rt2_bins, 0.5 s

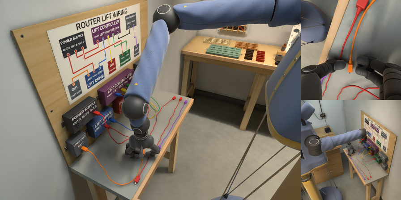R 615 148 7, 8 -20 -98, 93 36 1, 24, tips 0 -24 158, 15 23 160, -15 23 160. Base. Camera 332 683 768, 33 -74 -58, -91 -41 0

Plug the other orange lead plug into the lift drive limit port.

0 128 128 128 128 128 128 234 128 133 128 128 122 128 128 122 128 128 128 128
